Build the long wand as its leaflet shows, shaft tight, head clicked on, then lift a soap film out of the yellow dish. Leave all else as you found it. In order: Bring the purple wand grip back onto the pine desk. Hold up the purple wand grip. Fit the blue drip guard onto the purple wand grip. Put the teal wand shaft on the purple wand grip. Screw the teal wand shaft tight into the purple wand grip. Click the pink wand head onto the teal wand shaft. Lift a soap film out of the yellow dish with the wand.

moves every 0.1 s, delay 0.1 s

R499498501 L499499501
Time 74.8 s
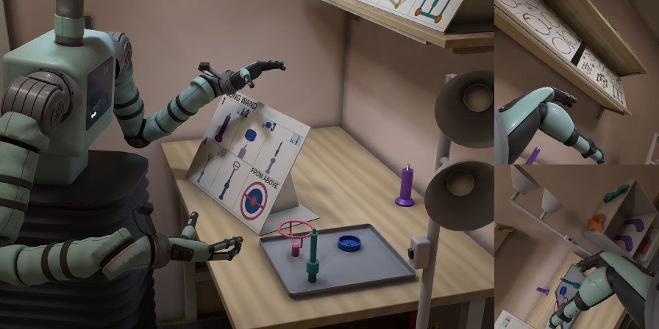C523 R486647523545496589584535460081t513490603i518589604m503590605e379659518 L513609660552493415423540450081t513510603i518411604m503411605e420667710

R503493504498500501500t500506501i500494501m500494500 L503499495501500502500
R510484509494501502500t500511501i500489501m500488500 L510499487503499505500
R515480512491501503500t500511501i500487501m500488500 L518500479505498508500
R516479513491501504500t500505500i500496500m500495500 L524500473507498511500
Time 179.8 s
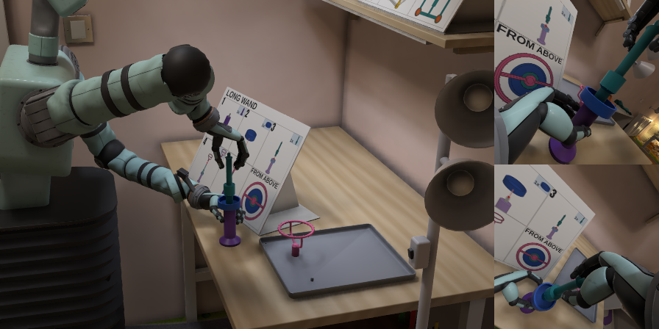C523 R490648606499600499596501528023t513522604i518557605m503557605e473573534 L490685607524517404403500476023t513479604i519444605m502444605e401675689

R499499499500447501500
R499498499501450501500t500505500i500496500m501494500
R501498500502454500500
R502498501502457500500i500496500m500494499e501514494
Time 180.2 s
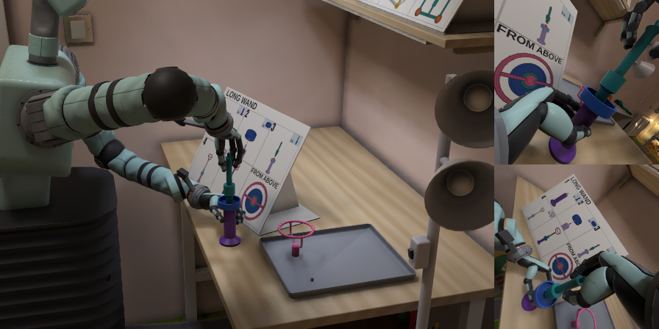C523 R490649605499600498548502588018t513524604i518555605m503554606e468579518 L490685607524517404403500476023t513479604i519444605m502444605e401675690

R501498501501454500500t500504500i500496500m500494499e508533498
R500498501501448500500t500504500i500496500m500495500 Li497531484
R500499500501446501500t500504500i500495500m500496500
R499498501501445501500t500504500i500501500m500495500
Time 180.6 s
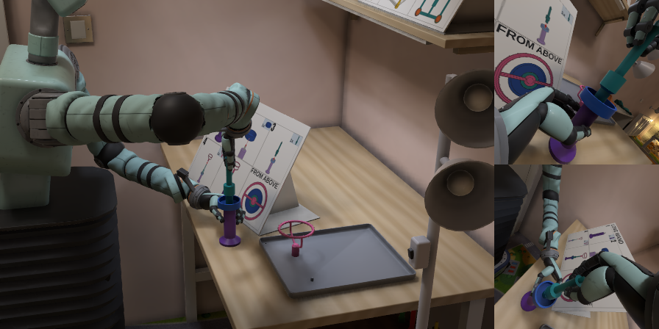C523 R491648606501600499476501597009t513528604i518552606m504547605e470589517 L490685607524517404403500476023t513479604i519444605m502444605e401675689

R499498501501445501500t500501500i500499500m500497500
R499499501500451501500t500506498i500493498m500499499e517508539
R499499501500488500500t501512495i499488496m500499498
R499499500499530500500t501517493i499485495m500498498
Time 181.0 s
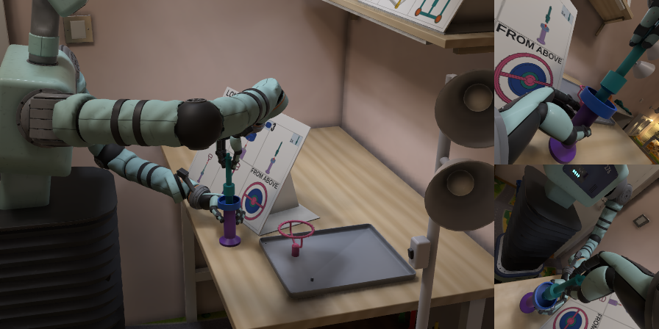C523 R491648606500600500419500558005t513530604i518552606m504544605e478597531 L490685607524517404403500476023t513479604i519444605m502444605e401675689

R498498498499550500500i499487495
R499498499500554500500t503516494i499487495m500497499e482482469
R500499500500554499500t505516494
R500499500500553499500t506516494
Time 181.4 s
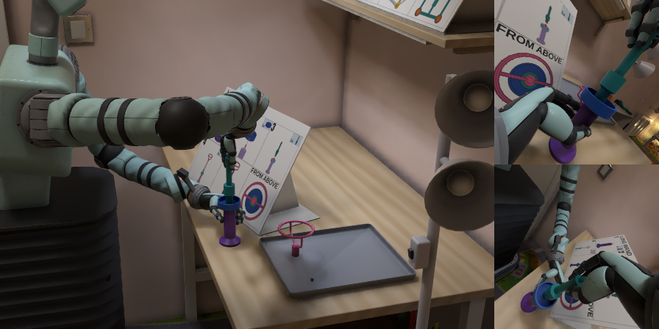C523 R491649606500600499478501598004t510531604i518550605m503544604e472592519 L490685607524517404403500476023t513479604i519444605m502444605e401675690

R499498500501550499500
R499498501501546500500
R499499501501546500500
R499498501500549499500
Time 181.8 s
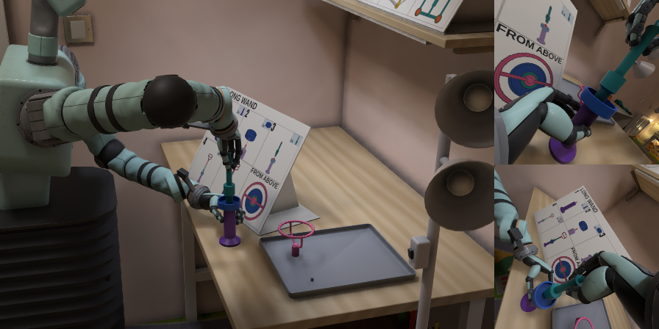C523 R490649605499600499550502586003t511531604i517550605m503543604e468581516 L490685607523517404403500476023t513479604i519444605m502444605e401675690

R500498501500552499500
R500498502500554499500
R500498502500554499500e514480552
R500498501499554499500e507470562
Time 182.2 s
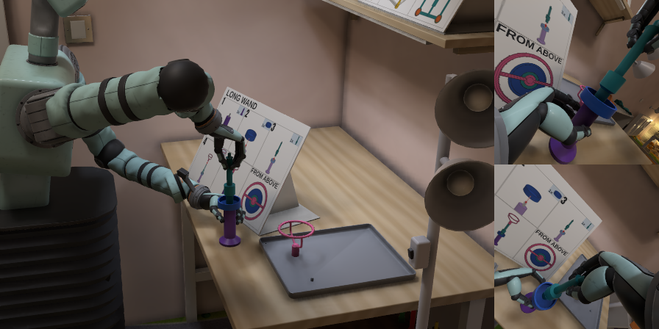C523 R490649606499600501597501524004t511531604i517550605m503543604e472578528 L490685607523517404403500476023t513479604i519444605m502444605e401675690

R499498501498546499500t504510497i500492498m500499500
R499498501498525499500t501502500i500499500m500499500
R500498500t500499500i500501500m500501500
R500498498t500499500i499502500m500502500
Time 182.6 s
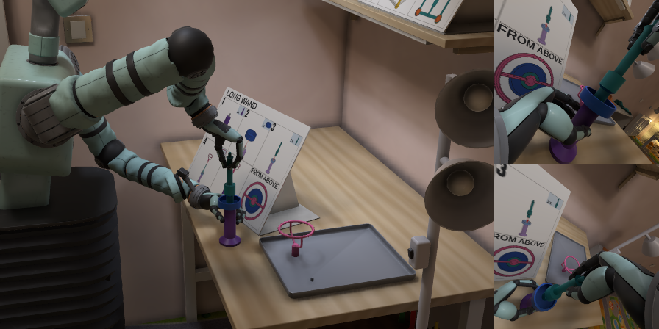C523 R490648606500600500596500472005t510529604i518551606m503543605e474568548 L490685607523517404403500476023t513479604i519444605m502444605e401675689

Rt501499500i500502500m500503500
Rt501499500i500503500m500503500
Rt502495499i500506499m500510500
Rt503494499i500504499m500510500
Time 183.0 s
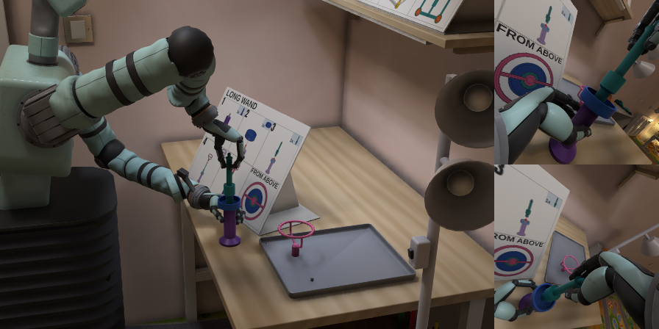C523 R491648606500600500596500472011t510526605i517553606m503547604e474568548 L490685607523517404403500476023t513479604i519444605m502444605e401675690

Rt503494500i500502500m500508501
Rt501498501
hold
Rt500502500
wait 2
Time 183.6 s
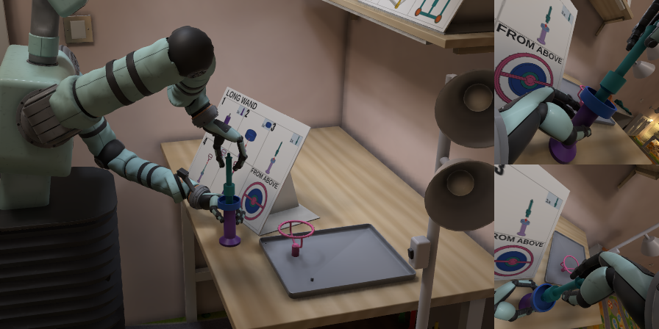C523 R491648606500600500596500472022t513522605i517556605m503556605e474568548 L490685607523517404403500476023t513479604i519444605m502444605e401675690

hold
R499499500500477500500
R499500500500454500500
R500499498501447500500e493525442
R500499498501446501500
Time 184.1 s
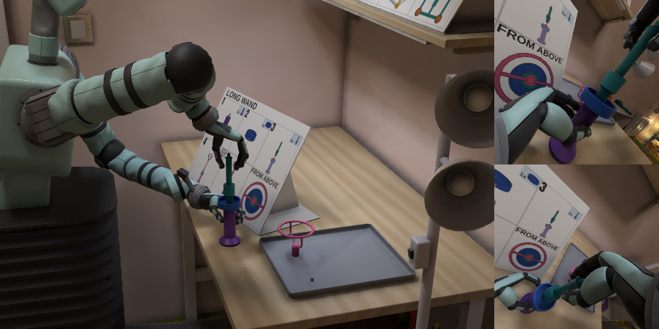C523 R490649606500600499599501516021t513522604i517556605m503556605e474573537 L490685607524517404403500476023t513479604i519444605m502444605e401675689

R499499500501446500500 Lt503457476i497531484
R499498500501447500500t500502500i500498500m501497500
R499498499501451500500t500505500i500495500m501495500 Lm503518491
R501498500501455500500i500495500m500495500
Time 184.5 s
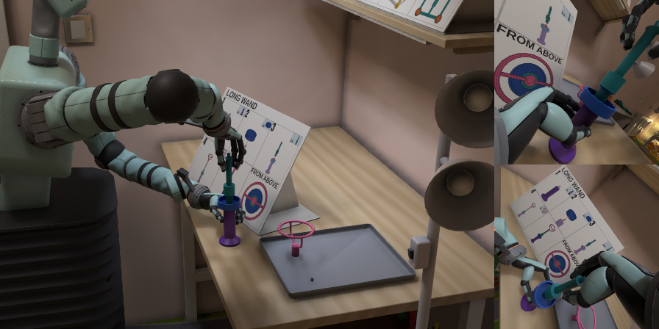C523 R490649606500600498557502582019t513523604i517555605m503555605e469580519 L490685607524517404403500476023t512479604i518444605m502444605e401676690

R501499501501454500500t500504500i500495500m500495500e505524495 Le500499499
R501498501501450501500t500504500i501500500m500495500 Li498532483m499517492
R500498500501446501500t500504500i500501500m500495500
R498498501502445501500t500505500m500494500
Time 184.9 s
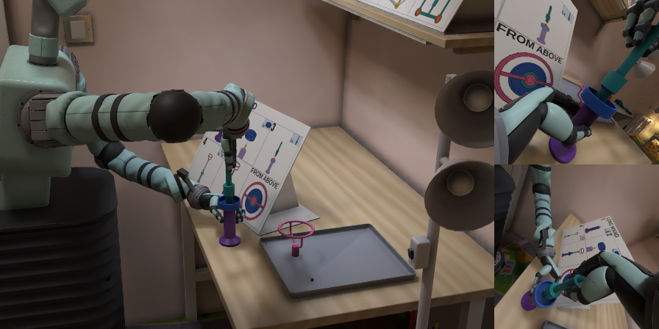C523 R491648605501600498487502599010t513528605i518553606m504548606e470588516 L490685607523517404403500476023t513479604i519445605m505444605e401676690

R498499502501445501500t500505500m500494500
R499499502500445501500t500502499i500496499m500499499
R499499501500466501500t500509496i500492497m500499498
R499499501500510500500t501515494i500487496m500498498
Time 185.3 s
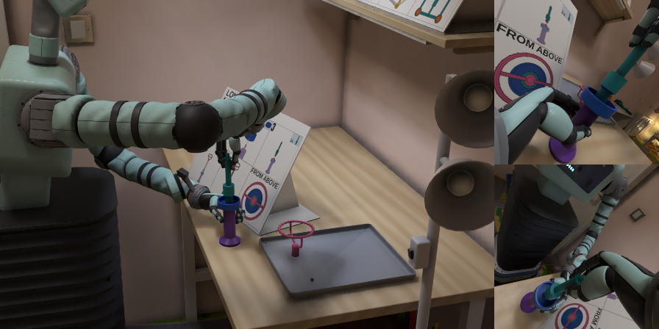C523 R491648606500600500420500560006t513530605i518553606m503544605e477597529 L490685607523517404403500476023t513479604i518445605m505444605e401676690

R498498500500542500500
R498498498500553500500t502516494e482485466
R499499499500554499500i498489496m500497498
R500498501500553499500t505516494
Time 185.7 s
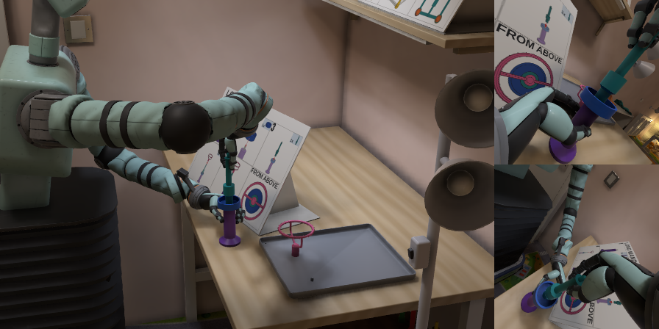C523 R491649605500600499469501595003t510532604i519551605m503544605e473594520 L490685607523517404403500476023t513479604i518444605m505444605e401676690

R499498501501551500500t506515494
R499498501501548500500
R499498501500546500500
R499498501500548499500t506516494i499488496m501499500
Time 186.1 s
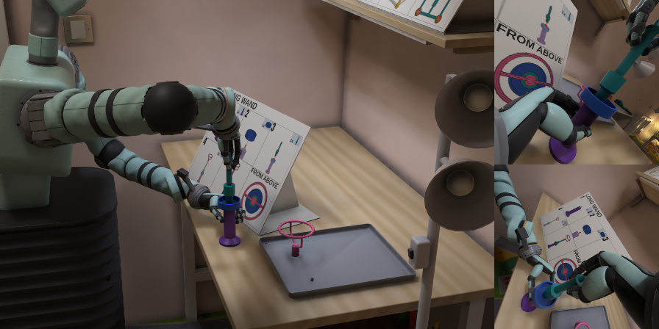C523 R490649605499600499543502590003t510532604i518551605m503543604e468584515 L490685607523517404403500476023t513479604i518444605m505444605e401675690

R500498501500551499500
R500498502500552499500
R500498502500554498500
R500498502499554499500e512475559
